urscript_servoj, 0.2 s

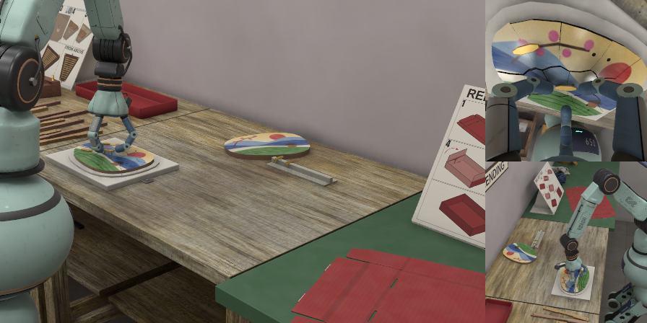R joints -34 35 113 -5 37 129, 307 233 37, -19 -9 -98, 0 -100 10, 41, tips 0 -30 133, 25 15 132, -23 14 132. Torso joints 276. Base. Camera -548 -1307 660, 60 72 -35, 77 -64 1
servoj([-0.5925, 0.6060, 1.9796, -0.0817, 0.6525, 2.2486])
rq_move(182)
set_thumb([0.000, -0.030, 0.133])
set_index([0.025, 0.015, 0.132])
set_middle([-0.023, 0.014, 0.132])
set_torso([0.276])
set_base([0.000, 0.000, 0.0000])

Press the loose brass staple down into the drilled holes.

servoj([-0.5926, 0.5831, 1.9834, -0.0796, 0.6723, 2.2459])
rq_move(181)
set_thumb([0.000, -0.029, 0.133])
set_middle([-0.024, 0.014, 0.132])
